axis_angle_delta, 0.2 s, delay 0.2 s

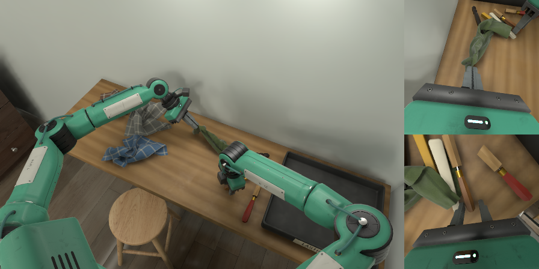R 571 -85 20, 1 0 -100, -67 -74 0, 34. L 729 135 75, 8 -67 -74, -100 -3 -9, 2. Base. Camera 133 -191 927, 53 26 -80, 44 -90 0

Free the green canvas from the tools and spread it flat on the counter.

right position: 0.1 0.0 -0.5; rotation: -0.47 0.88 -0.04 0.3
left position: 0.1 0.0 -0.1; rotation: 0.07 0.96 0.26 0.1; gripper: 0.0
base: 0.0 0.0 0.0
